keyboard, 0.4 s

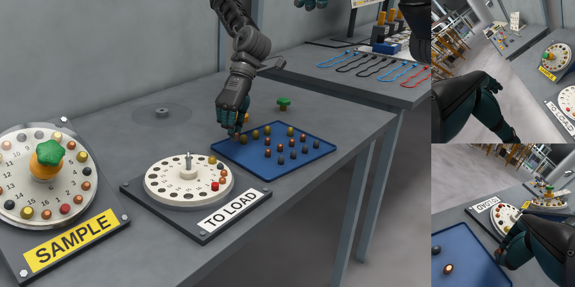R 51 429 872, 0 100 0, -51 0 -86, 3, tips 15 33 124, 16 59 125, 7 44 66, -10 41 58. L 156 71 589, 0 100 0, 68 0 73, 96, tips 15 12 123, 21 -106 124, 4 -106 125, -13 -107 122. Base. Camera 507, 1 47 88, 100 -1 0

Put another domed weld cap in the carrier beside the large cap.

R> a59 r8 s48 e9 x3 middle 0 0 -3 ring 0 1 -1
